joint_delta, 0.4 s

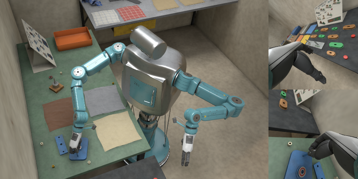R joints 84 26 -98 72 54 -48 52, 636 -134 96, 0 0 -100, 98 17 0, 3, tips 15 37 124, 21 53 125, 3 59 126. L joints 119 93 -101 131 63 -84 65, 400 430 282, 0 0 -100, -88 -47 0, 96, tips 15 12 123, 21 -106 124, 4 -106 125. Torso joints 346. Base. Camera 1139 559 1512, -58 -36 -73, -55 83 3

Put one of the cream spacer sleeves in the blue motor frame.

R497499500497498503501497t499509497i500498499m501490496
